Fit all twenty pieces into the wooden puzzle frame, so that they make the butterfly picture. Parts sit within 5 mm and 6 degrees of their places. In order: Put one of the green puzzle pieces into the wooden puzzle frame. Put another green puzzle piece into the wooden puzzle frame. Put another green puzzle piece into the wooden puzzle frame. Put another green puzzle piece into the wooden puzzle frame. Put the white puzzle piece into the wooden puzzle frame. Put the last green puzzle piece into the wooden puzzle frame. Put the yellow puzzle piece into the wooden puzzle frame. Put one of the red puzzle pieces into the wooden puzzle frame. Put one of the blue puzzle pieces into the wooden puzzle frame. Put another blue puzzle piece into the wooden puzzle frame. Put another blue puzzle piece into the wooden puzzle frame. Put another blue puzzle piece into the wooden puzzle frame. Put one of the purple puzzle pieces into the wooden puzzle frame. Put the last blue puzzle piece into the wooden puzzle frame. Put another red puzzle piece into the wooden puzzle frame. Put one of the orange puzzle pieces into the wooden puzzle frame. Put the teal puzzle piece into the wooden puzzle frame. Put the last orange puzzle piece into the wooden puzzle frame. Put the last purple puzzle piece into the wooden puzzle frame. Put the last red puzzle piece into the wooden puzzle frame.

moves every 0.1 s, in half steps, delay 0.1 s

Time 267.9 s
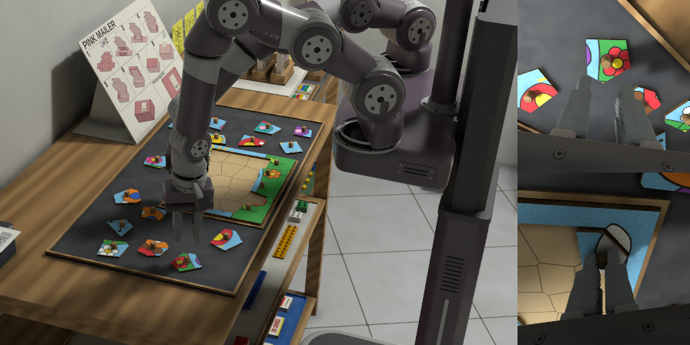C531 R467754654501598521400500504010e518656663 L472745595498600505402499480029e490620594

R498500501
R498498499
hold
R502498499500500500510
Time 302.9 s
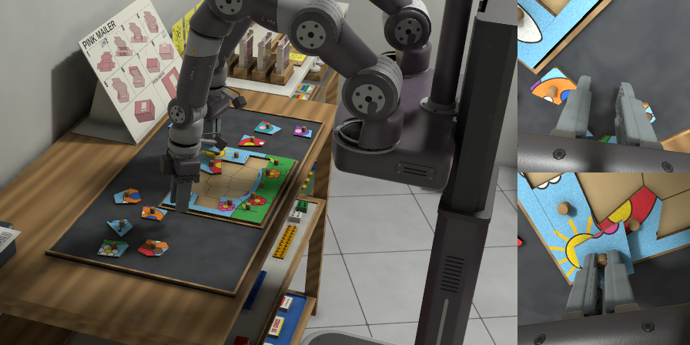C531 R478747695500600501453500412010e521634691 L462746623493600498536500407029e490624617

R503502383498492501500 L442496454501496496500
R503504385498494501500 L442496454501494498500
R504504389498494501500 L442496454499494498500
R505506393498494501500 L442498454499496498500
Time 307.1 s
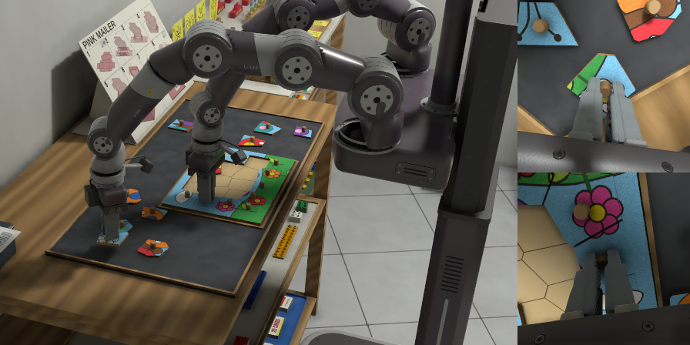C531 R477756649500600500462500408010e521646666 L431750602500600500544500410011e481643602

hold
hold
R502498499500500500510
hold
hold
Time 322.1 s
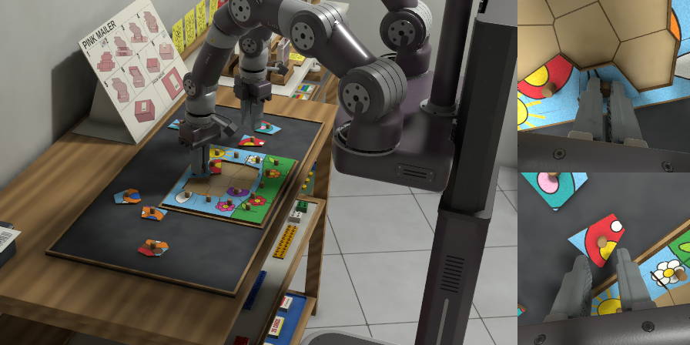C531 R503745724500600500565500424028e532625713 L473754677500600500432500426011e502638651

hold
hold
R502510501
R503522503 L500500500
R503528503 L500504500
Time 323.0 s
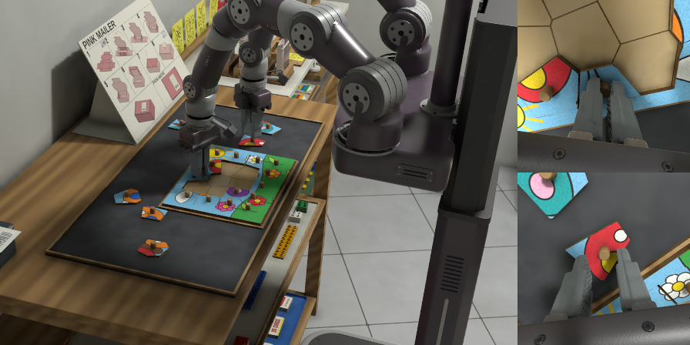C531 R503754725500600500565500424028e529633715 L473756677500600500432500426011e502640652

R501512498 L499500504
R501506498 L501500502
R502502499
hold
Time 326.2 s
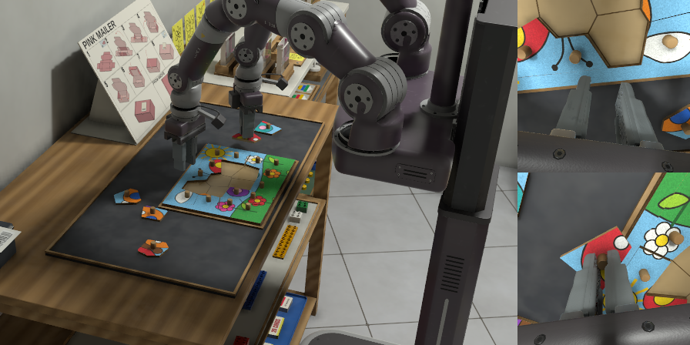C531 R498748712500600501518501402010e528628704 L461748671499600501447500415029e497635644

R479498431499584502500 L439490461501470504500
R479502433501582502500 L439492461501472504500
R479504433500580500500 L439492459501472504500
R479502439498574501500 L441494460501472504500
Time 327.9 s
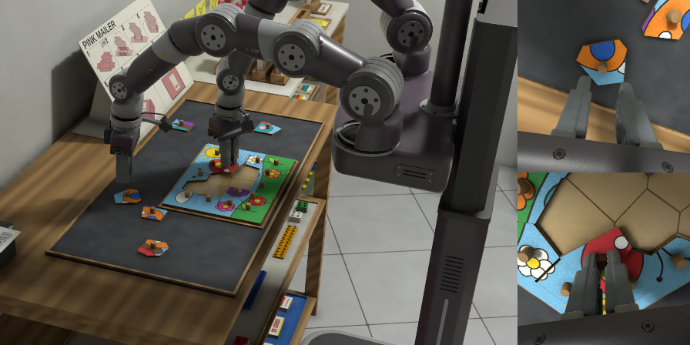C531 R489753687500600500424500435010e523635689 L431746653493600501493500400029e486645632

hold
hold
hold
R501500502 L504510501
R501502502 L505524503
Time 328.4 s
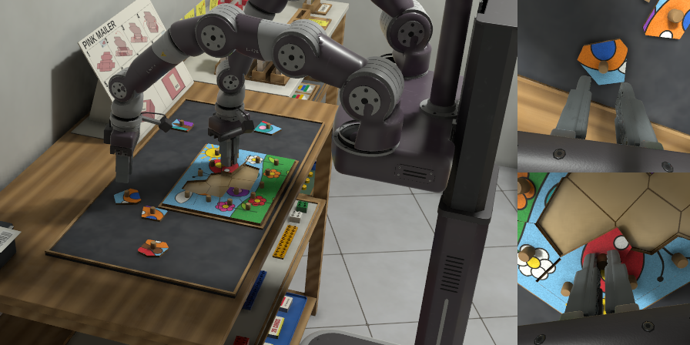C531 R489753688500600500424500435010e523635689 L431746653493600501493500400029e486646632

R502506501 L505530503
R502506501 L502528501
R501506502 L502530499
R499504504 L500528500
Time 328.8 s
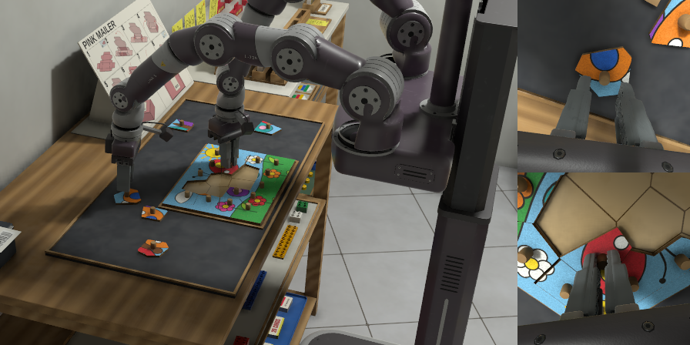C531 R489755688500600500424500435010e522636689 L432754654493600501492500400029e486652633

R500500506 L500522500
R498498507 L500514500
L500506500
R500500500 L502502499
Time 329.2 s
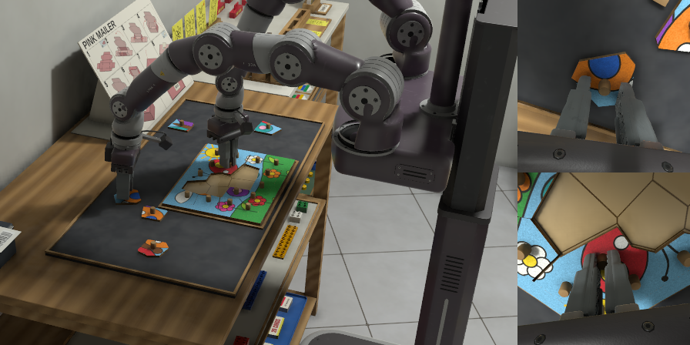C531 R488755689500600500424500435010e522636690 L431757654493600501492500400029e485656633

hold
hold
R502500499500500500510 L502498501500500500472
hold
L502498499
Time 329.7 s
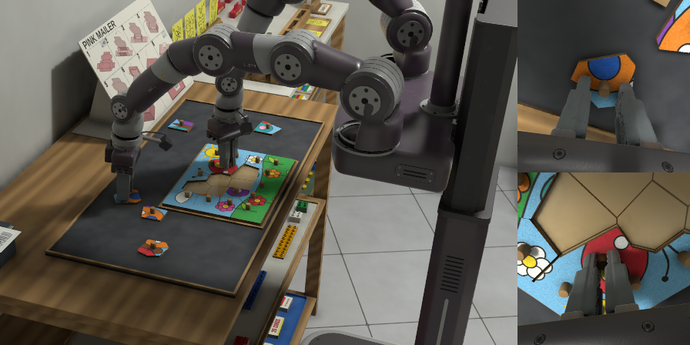C531 R488755689500600500424501435020e522637690 L431758654493600501492500400014e485656633

hold
R502496501 L502496499
R502488501 L502486499
R502480499 L502472499
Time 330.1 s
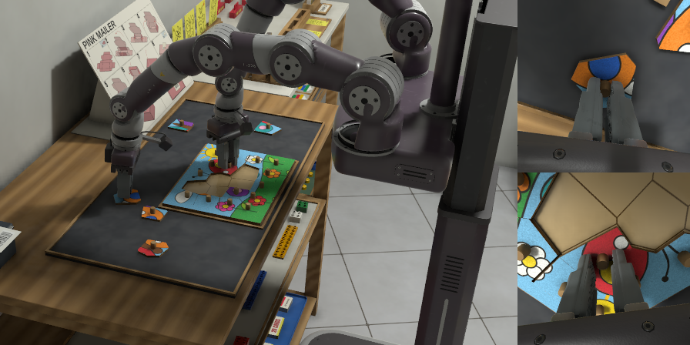C531 R488755689500600500424501435020e522636690 L431757654493600501492500400011e485655633

R502470499 L504460499
R502466499 L504456501
R502478501 L504472501
hold
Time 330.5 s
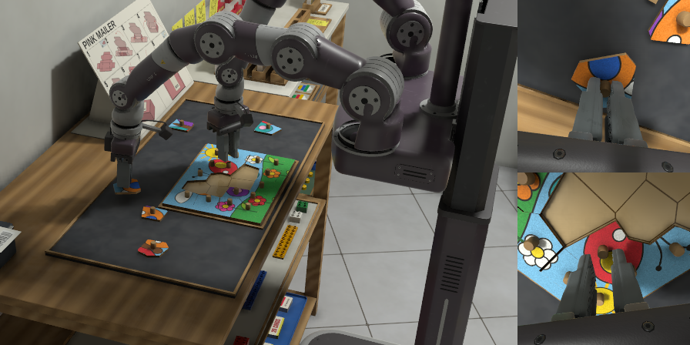C531 R488749689500600500424500435020e524631690 L431749654493600501492500400011e486649632

R502498499
R502498499
R504498505501502502508 L506496500
R514494529501504502500 L527494507500510500500
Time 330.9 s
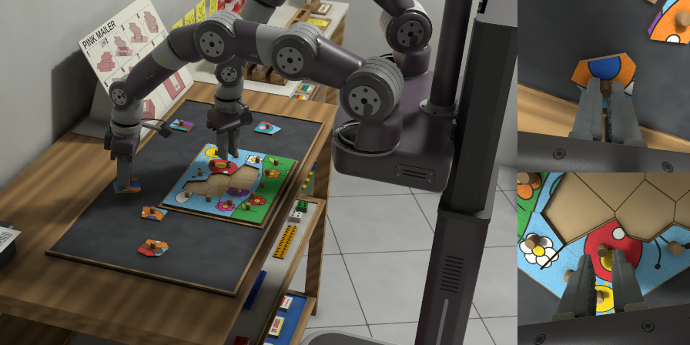C531 R488749690500600501424500435029e524631690 L432749654493600501493500400011e486648632

R526488557498508501500 L550494517500520500500
R538484583498510501500 L572492526500528500500
R544486598500512500500 L585492528500534500500
R546488606502514499500 L592494531499538498500
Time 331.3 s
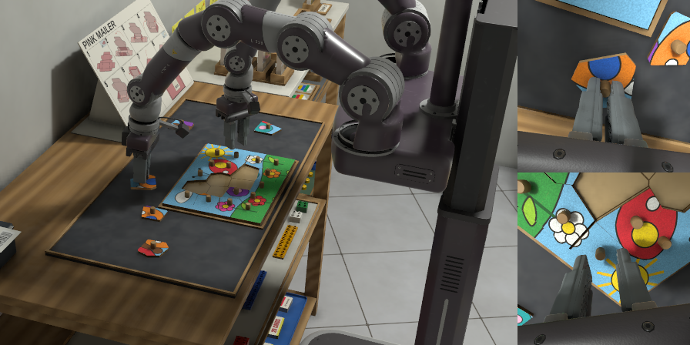C531 R496746706499600499420499441028e528627701 L445748658492600502473500404011e491638636

R546490606502514499500 L592498531499536498500
R548492605502514499500 L591502529499536498500
R545494602502512499500 L587504528499536498500
R544498600502512499500 L573506523500530500500
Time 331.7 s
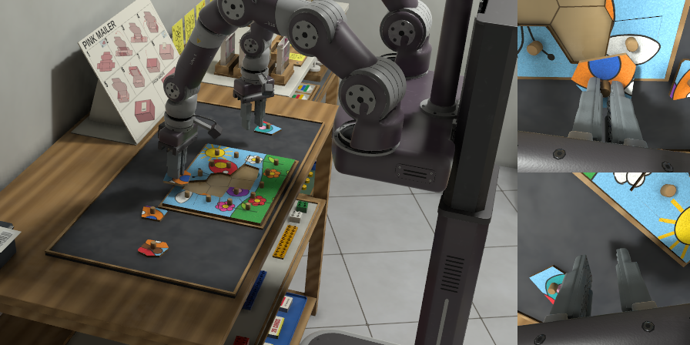C531 R506745728499600500414499449028e534624716 L465749664494600503448500415011e499631642

R541500595502512499500 L552508517500520500500
R532500578502510499500 L529518508499510498500
R524500558502508499500 L509528502
R512500530 L499522498502502499500
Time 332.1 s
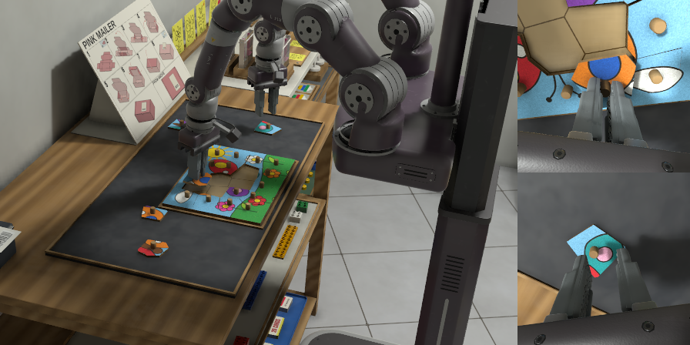C531 R514745745499600500410499456028e540625727 L472753666495600503440500420011e501633645

R504498507
hold
hold
hold
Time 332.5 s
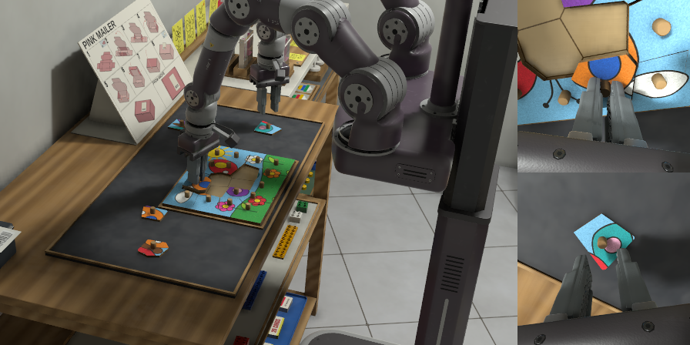C531 R514745747499600500410500456028e540625728 L472754666495600504439500421011e500634645

hold
hold
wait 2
R501510496 L501500498
R501522496 L499502498
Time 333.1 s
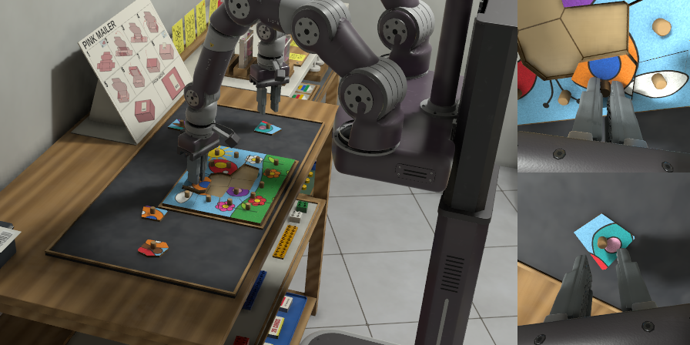C531 R514745747499600500410500456028e539626728 L472754666495600504439500421011e500634645

R501528498 L499506498
R501528498 L499508498
R503528497 L499506498
R502526499
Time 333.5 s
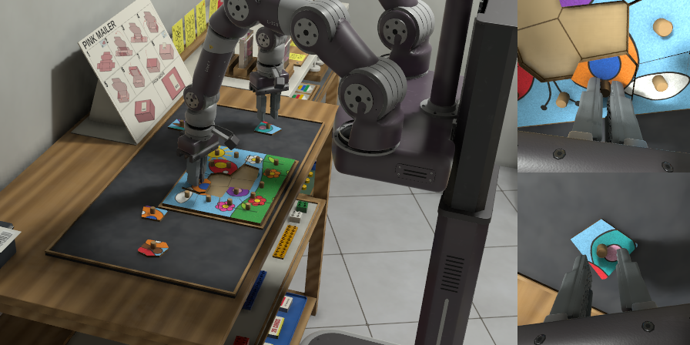C531 R514752746500600500410500456028e537631729 L472756666495600504439500421011e500636645

R502520499 L499500496
R501512498 L499500496
R501506498
L499500498
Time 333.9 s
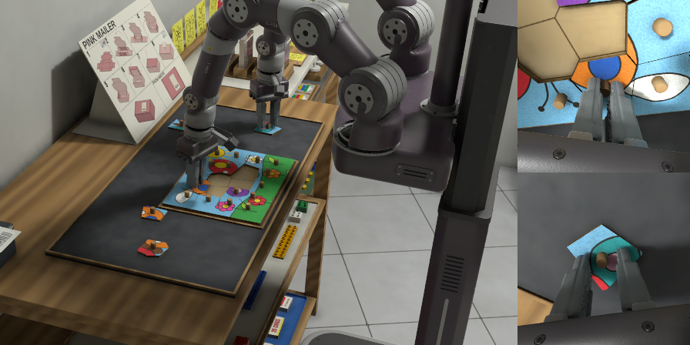C531 R514756746500600500410500456028e536635730 L471756666495600504439500420011e500636645

hold
hold
R499498498500500500472
hold
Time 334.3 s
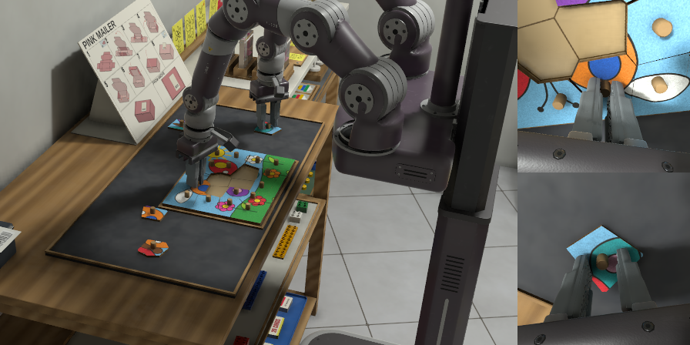C531 R514757746500600500410500456027e536635730 L471756666495600504439500420011e499636645

hold
hold
hold
R502486499
R502472499
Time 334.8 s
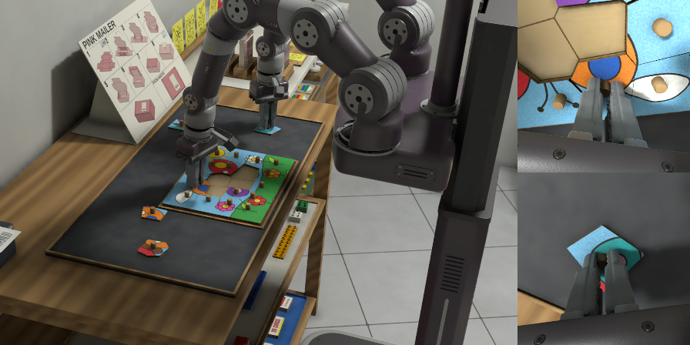C531 R514756746500600500410500456010e537634730 L471756666495600504439500420011e499636645

R501462498
R501460498
R501472498
hold
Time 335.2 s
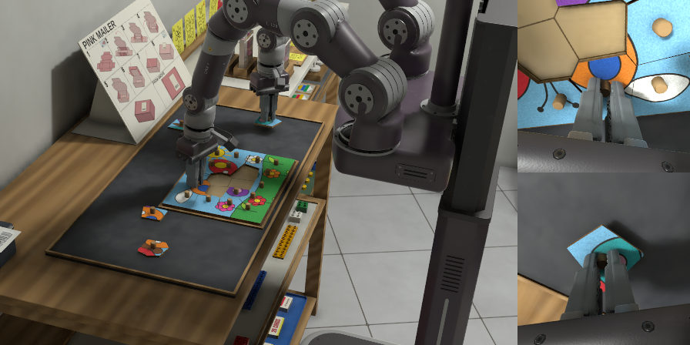C531 R514749746499600500410499456010e539628729 L471756666495600504439500420011e499636645

hold
hold
L499498498501500502510
hold
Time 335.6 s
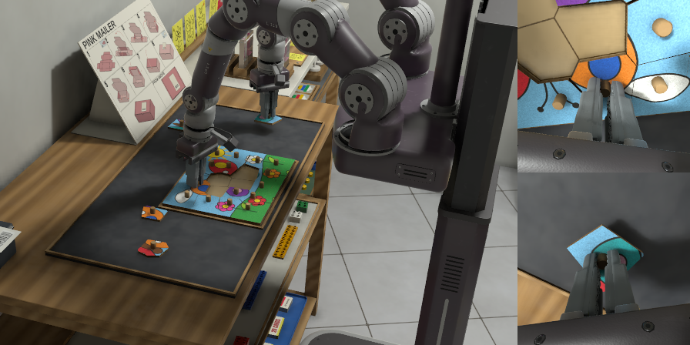C531 R514748746500600500410500456010e539628729 L471756666494600504440500420019e499636645

hold
hold
R500496494500496500500 L504496499
R495494468500476500500 L504480499
R488492435500450500500 L501464496500496500508
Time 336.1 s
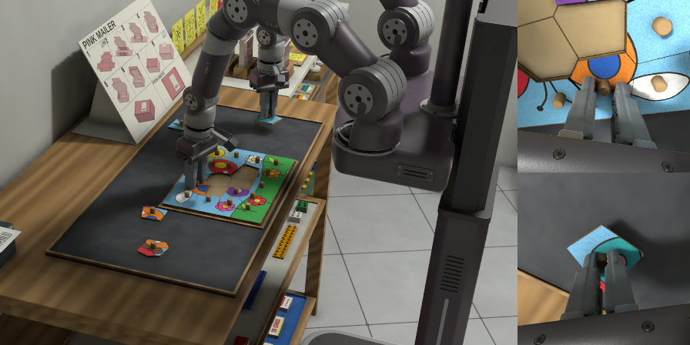C531 R514748745500600500412500453010e538627727 L471756666494600504439500420021e500635645

R481490408500428500500 L489468482499484498500
R478492390498414501500 L478480465499470498500
R476494384498408501500e487496423 L468486453499456498500e476492473
R478496384498408501500e498502455 L462486446499446496500e473492470
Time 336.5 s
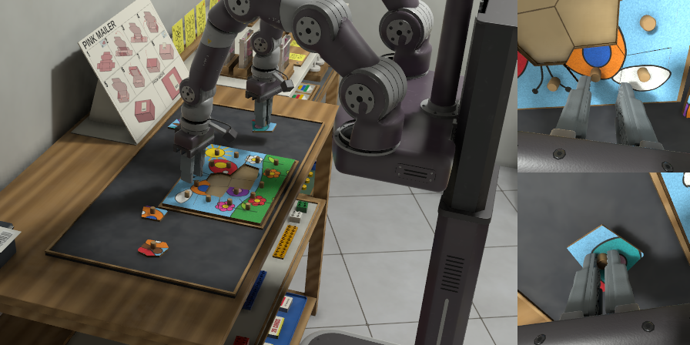C531 R509747725500600500450500413010e534625712 L468750661494600503453500412029e498631640

R478498384498406501500e482502422 L459486443499442496500e486498481
R478502384500406500500 L459486443499442496500
R479506387498412501500 L459486443499444496500
R479506394498416501500 L461490442499444498500
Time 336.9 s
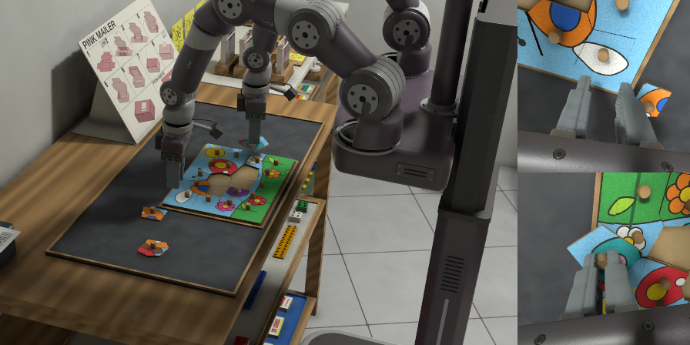C531 R503747700500600501517501401010e530626695 L458747650497600501494500400029e493630632

R484506413498430501500 L462492446499444498500
R487506437498450501500 L466494451501448498500
R495520466498472501500 L472496460501460498500
R499530490 L479496470499470498500
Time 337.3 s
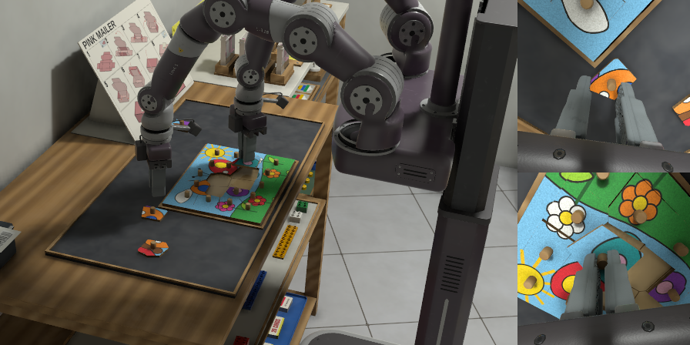C531 R499749683500600501559501419010e528629686 L450746638499600500534501406029e489632625

R502520499 L490496486498484501500
hold
R502498501 L502496501500500500500
L502498499
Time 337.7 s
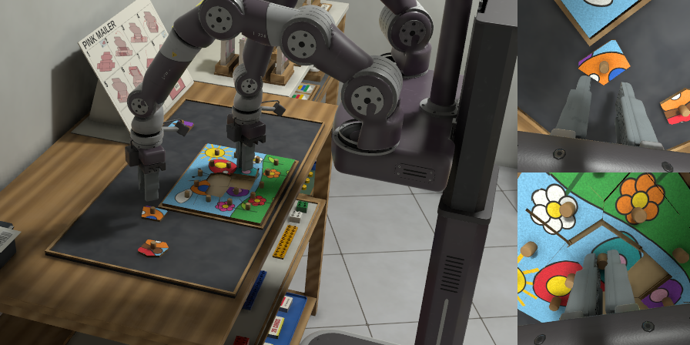C531 R499753683500600500560500420010e527631686 L447746636500600500544500410029e488633623

hold
hold
hold
hold
R504498501 L505496503
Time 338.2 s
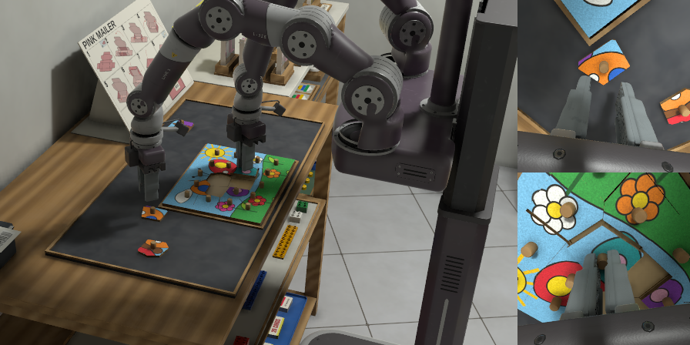C531 R499753683500600500560500420010e527631686 L447746636500600500544500410029e488633623

hold
R502500501 L502498501
hold
hold
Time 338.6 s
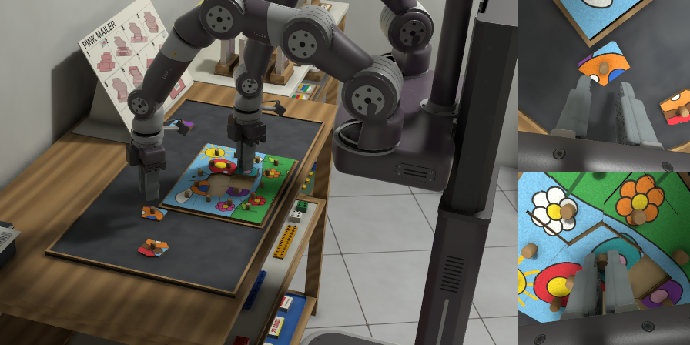C531 R499753683500600500560500420010e527632686 L448746636500600500544500410029e488633623

R502500501 L502510501
R502502501 L505524503
R502506501 L505528503
R500508500 L504528501
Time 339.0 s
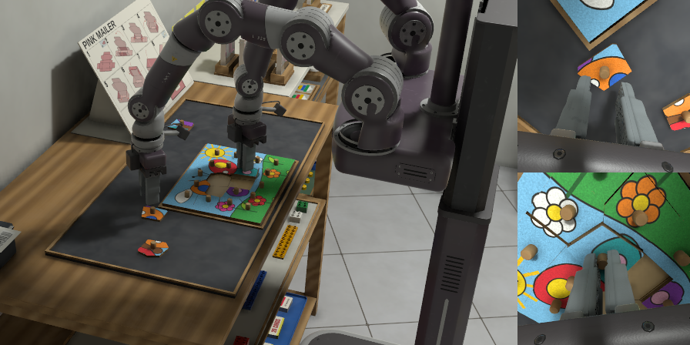C531 R499754683500600500560500420010e527632686 L448750636500600500544500410029e487636624

R502506499 L502530501
R502502501 L502530501
R503500503 L502522501
R503500503 L502514499
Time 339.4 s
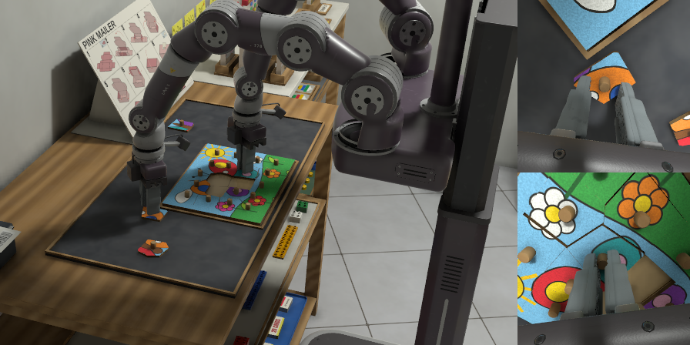C531 R499755684500600500560500420010e526633686 L448757636500600500544500410029e486641625

L502506499
R502500501 L502502499
hold
L502498501501500502472
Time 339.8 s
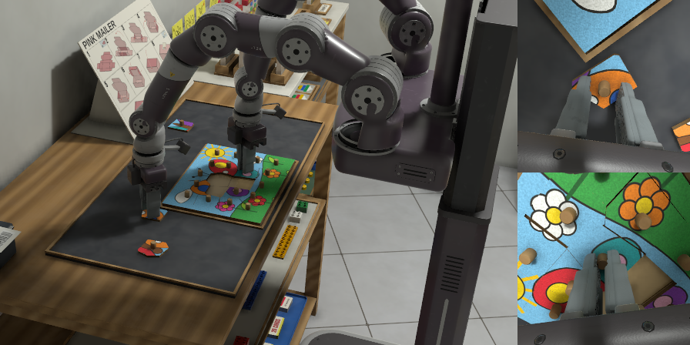C531 R499755684500600500560500420010e526633686 L448758636500600500544500410029e486643625

hold
hold
hold
L502492499
L502478499
